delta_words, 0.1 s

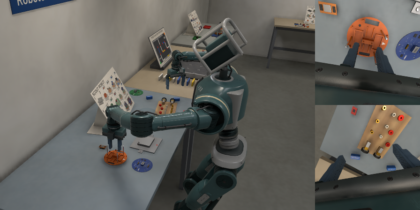R 147 798 1754, 0 100 0, -86 0 -50, 110. L -185 896 1189, 0 100 0, 94 0 -34, 40. Base. Camera 1819, 2 48 88, 100 -4 0

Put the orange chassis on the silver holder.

R right 0 L down 16 tipaway 0 B500500500
